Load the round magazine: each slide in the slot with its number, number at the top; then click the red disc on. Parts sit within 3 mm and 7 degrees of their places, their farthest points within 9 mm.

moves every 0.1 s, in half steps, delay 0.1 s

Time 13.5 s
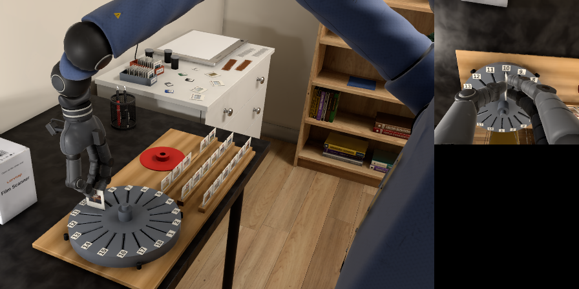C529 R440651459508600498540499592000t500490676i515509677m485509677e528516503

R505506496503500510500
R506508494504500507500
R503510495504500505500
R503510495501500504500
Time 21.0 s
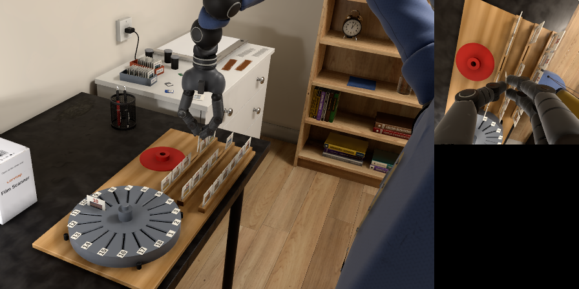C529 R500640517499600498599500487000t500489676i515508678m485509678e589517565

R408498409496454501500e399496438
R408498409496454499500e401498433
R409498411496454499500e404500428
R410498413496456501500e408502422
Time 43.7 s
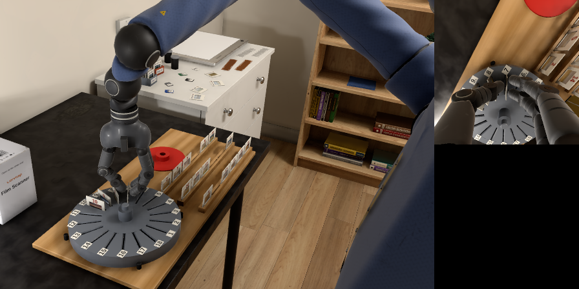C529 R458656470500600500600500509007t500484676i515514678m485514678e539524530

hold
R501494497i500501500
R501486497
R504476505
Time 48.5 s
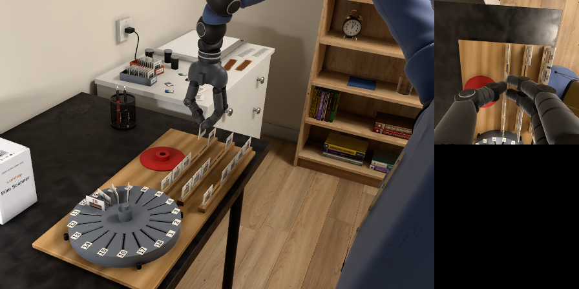C529 R501641535499600500592501460000t500489675i515509678m485509677e600519571

R452494406496492501500e434496470
R447496397496492499500e424498465
R445498398496494501500e423502463
R445498398494492502500e425504463
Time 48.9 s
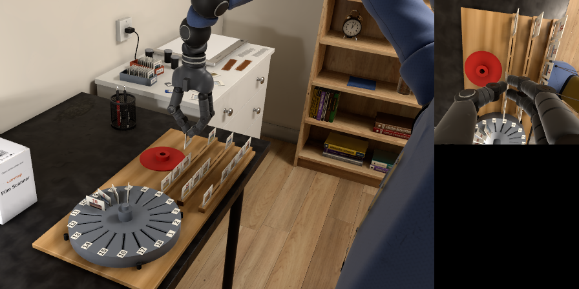C529 R491639516499600498594500465000t500489675i515509678m485509677e585517564

R447498397494492502500e427506460
R447498397496492501500e425506456
R444498396496492501500e424508453
R448500403494494502500e429512455
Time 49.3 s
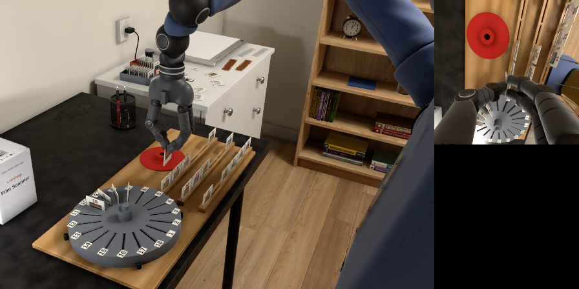C529 R479640494499600495596500470000t500489675i515509678m485509677e568517554

R454506414494494502500e437516461
R464514432e449520470
R473524448496496501500e457524478
R483526466e469524489
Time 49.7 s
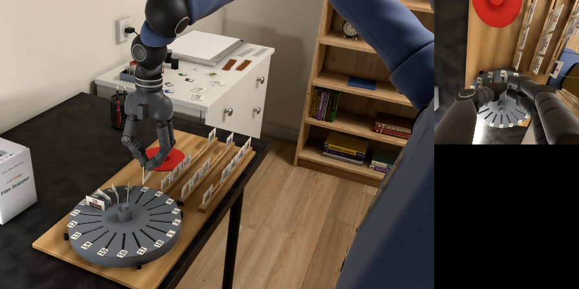C529 R469641475499600492597499474000t500489675i515509678m485509677e554519544

R490524480
R496520489
R500512494
R501504496
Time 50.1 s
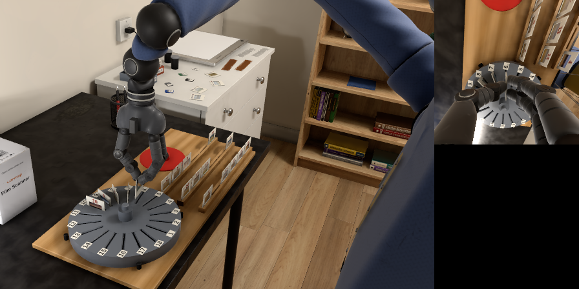C529 R466647470499600491597499476000t500489675i515509678m485509677e549523542

R499502498
R499500498
hold
hold
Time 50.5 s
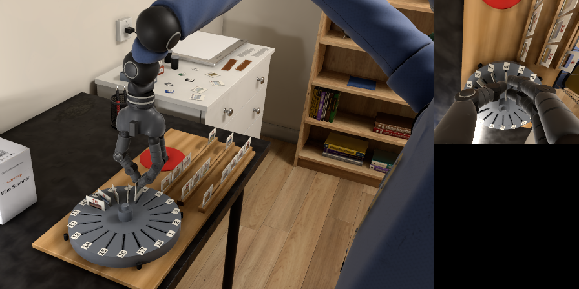C529 R466648470499600491597499476000t500489675i515509678m485509677e549524542

hold
R501500497
R502504499
R501506502
R501508504
R500508500504500499500
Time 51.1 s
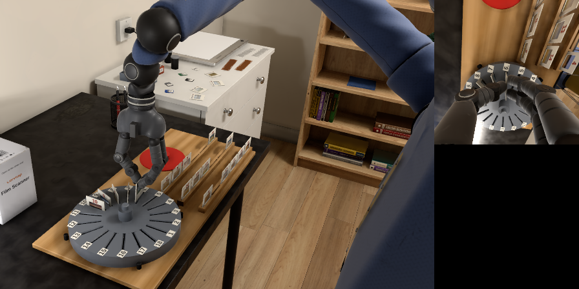C529 R466649471499600491597499476000t500489675i515509678m485509677e549524542

R501508496508500498500
R499508492510502497500
R498508492508502499500
R498508492508500499500
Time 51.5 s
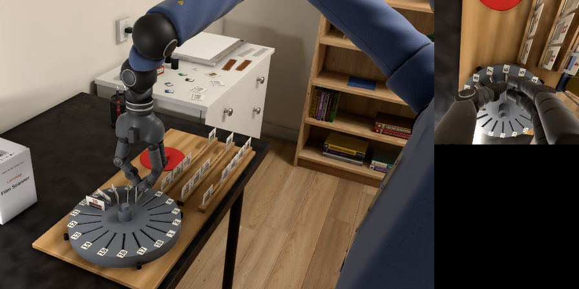C529 R466651471500600495597499475000t500489675i515509678m485509677e546524539

R501508496506500498500
R501508496504500499500
R501510496
R501510496
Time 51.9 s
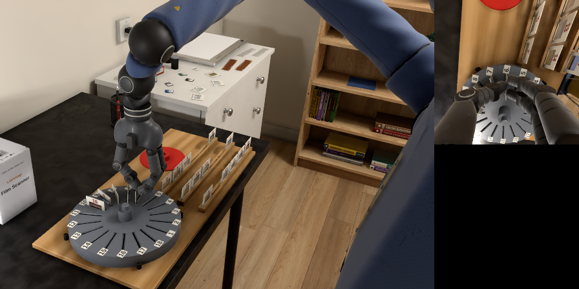C529 R466654470501600499597499475000t500489675i515509678m485509677e543524536

R499508498
hold
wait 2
R501498497t500505498i500495498m500496499
Rt500501500i500499500m500499500
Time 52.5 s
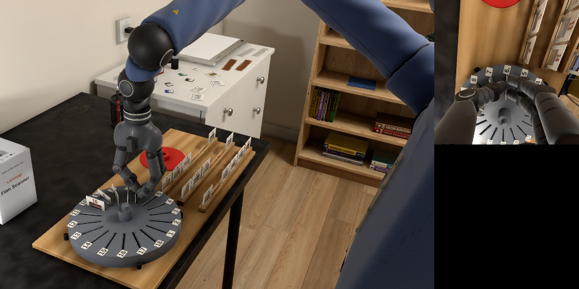C529 R466656470501600499597499475000t500489675i515509678m485509677e542525536

Rt500499500i500501500m500501500
Rt500497500i500503500m500503500
Rt500496500i500504500m500504500
hold
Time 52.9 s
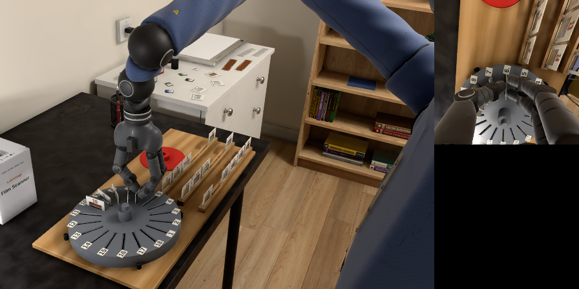C529 R466656470501600499597499475001t500487676i515510678m485511678e542525536

Ri500504500
Rt500498500m500502500
R501494497
R501488497
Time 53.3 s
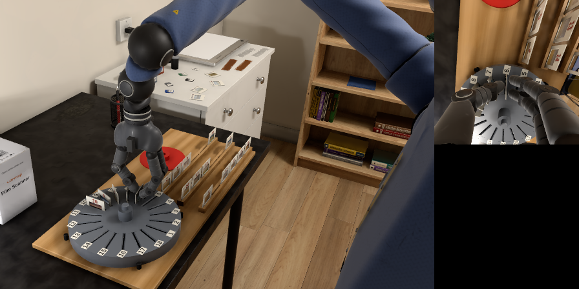C529 R466656470501600499597499475008t500484676i515514678m485514678e542525536

R503478501i500501500m500501500
R509468510502502499500
R520466525502504499500e530478516
R532472542500508500500e544482534
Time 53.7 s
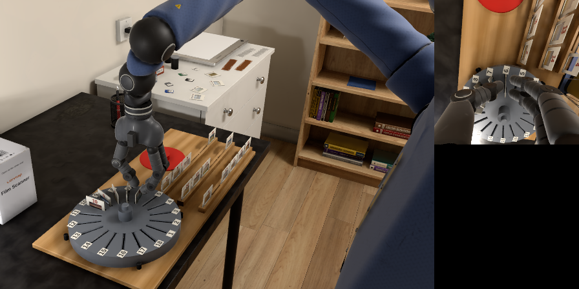C529 R467652471501600500597499474010t500483676i515516678m485515678e544523536

R545482561501510502500e556492551
R555494575501512502500e566500563
R556498579500514500500e568504562
R549500570500512500500e559506555
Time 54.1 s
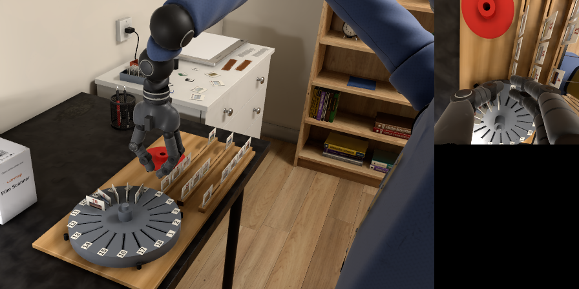C529 R476648484499600500595500467010t500483676i515516678m485516678e557520546

R541508556503508501500
R532518540502506499500
R520524523502504499500
R510528512
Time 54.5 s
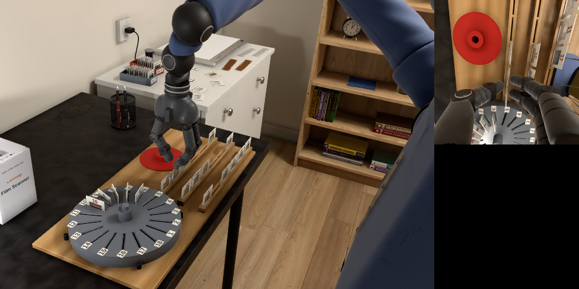C529 R485650497499600500592501461010t500483676i515516678m485516678e567521556

R506524505500502500500
R503516501
R501508497
R501504496
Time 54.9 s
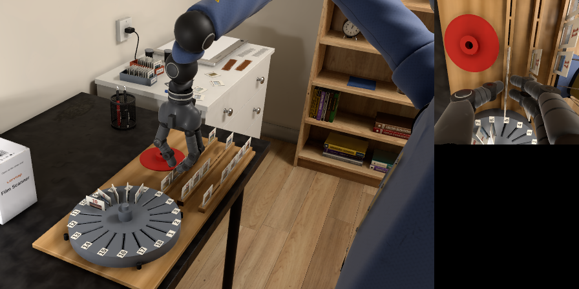C529 R486656499499600500591501460010t500483676i515516678m485516678e568525559

hold
hold
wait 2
Rt500504500i500495500m500496500
hold
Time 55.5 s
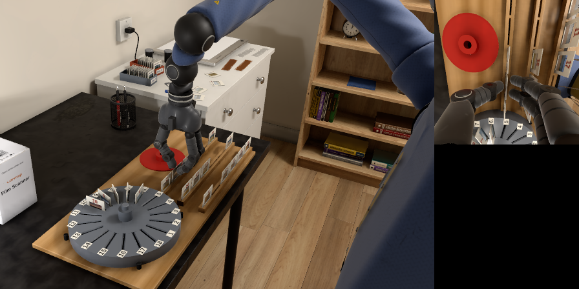C529 R486657499499600500591501460010t500483676i515516678m485516678e567525559

Rm500496500
Rt500504500i500495500m500496500
Rt500504500i500495500m500496500
Rm500496500
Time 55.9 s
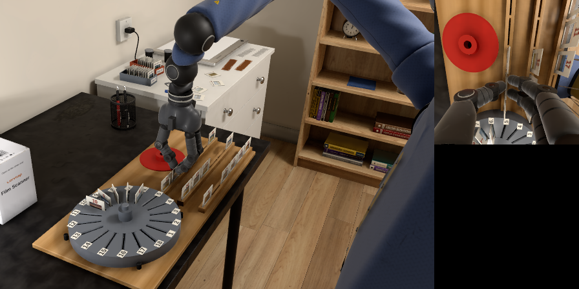C529 R486657499499600500591501460000t500488676i515510678m485511678e567525559

Rt500501499i500499499m500499499
Rt500505497i500496497m500496498
Rt500510495i500493496m500494497
Rt500511495i500492496m500492497
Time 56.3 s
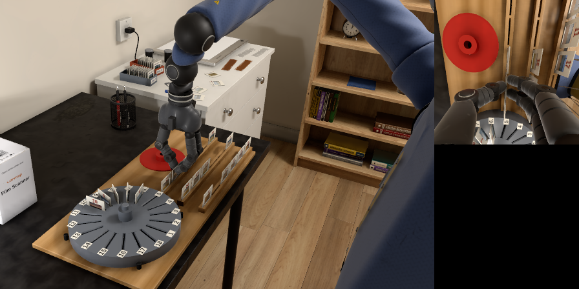C529 R486657499499600500591501460000t500488676i515509678m485510678e567525559

R499492498i500492497
R499478498
R501460497e512478492
R501440497e520466490
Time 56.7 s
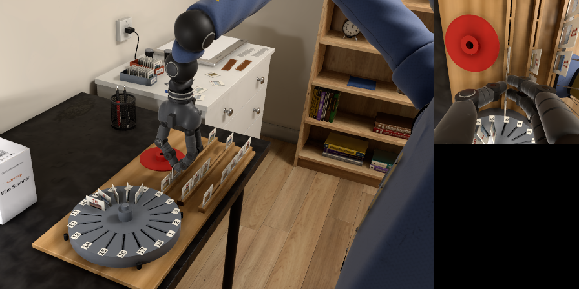C529 R486655499499600500591501460000t500489676i515509677m485509677e568524559

R498434494e519466488
R495442485500502500500
R488460468498504501500
R480476450496508499500
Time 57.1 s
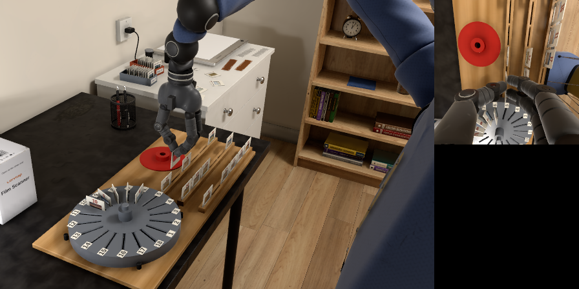C529 R485641497498600500591501459000t500489676i515509677m485509677e572517556

R472488431496512499500
R465496415494512502500e449512472
R463500409492512502500e449514472
R468506420492512502500e453520477
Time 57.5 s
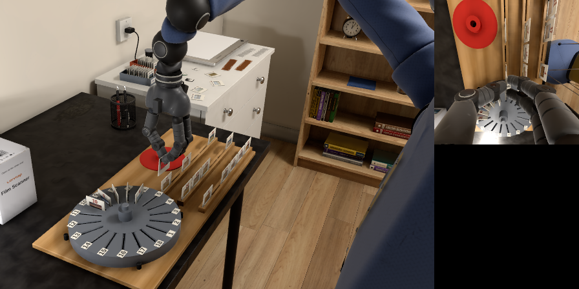C529 R479640482498600496587500451000t500489676i515509677m485509677e564517550

R475514434494510502500e459524484
R482522451494508502500
R487526466497506503500
R493526479
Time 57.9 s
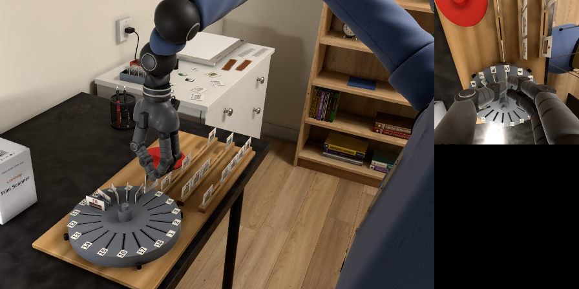C529 R473644469497600492584498445000t500489676i515509677m485509677e555521545

R496520487
R499512492
R501506496
R501502497
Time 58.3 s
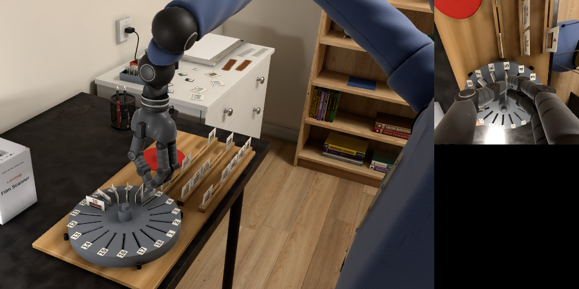C529 R473648467496600492583499445000t500489676i515509677m485509677e551524545

R499500498
hold
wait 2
R501500497500502500500
R502504499
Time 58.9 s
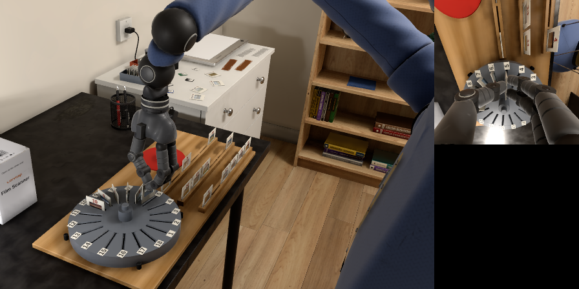C529 R473648467496600492583499445000t500489676i515509677m485509677e551525545

R503506501498502501500
R504506501
R502508499501500497500
R499508496505500496500
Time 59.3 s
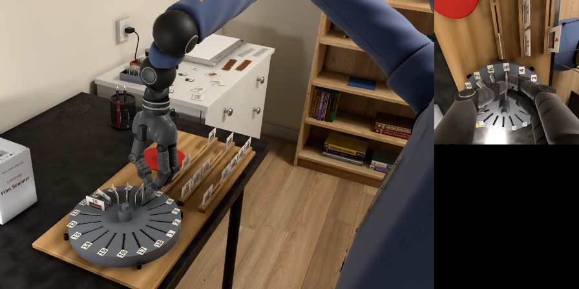C529 R473650467495599491582499443000t500489676i515509677m485509677e552526547

R496508493509500495500
R498508492509500495500
R498508494507500496500
R499508496505502496500
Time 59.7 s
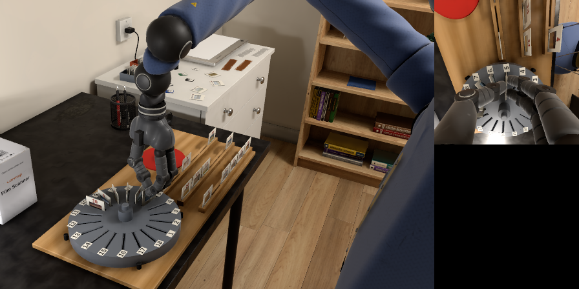C529 R473652467499600495582498443000t500489676i515509677m485509677e547526542

R499508498
R499510496502500499500
R499510496e491502492
R499508498e494502494
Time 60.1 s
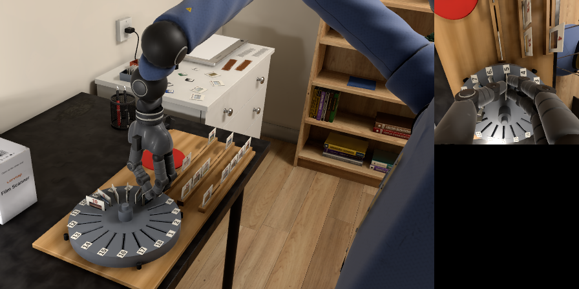C529 R472654467501600498582498443000t500489676i515509677m485509678e544527540

Re498504501
hold
hold
hold
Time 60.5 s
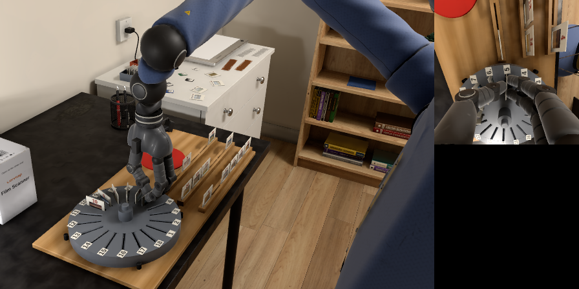C529 R472656467501600498582498443000t500489676i515509677m485509678e544526539

Rt500506498i500496499m500495498
Rt500501500i500499500m500499500
Rt500499500i500501500m500501500
Rt500498500i500502500m500503500
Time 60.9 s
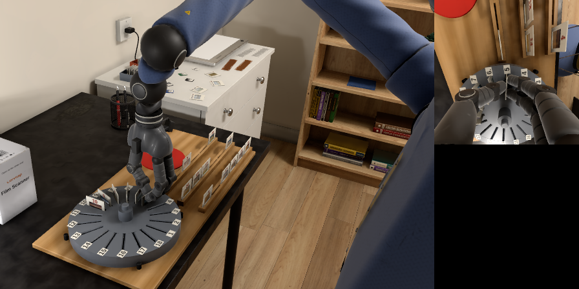C529 R472656467501600498582498443000t500488676i515510678m485510678e544526539

Rt500497499i500504499m500504499
Rt500497500m500504500
Ri500504500
Rt500498501m500502501
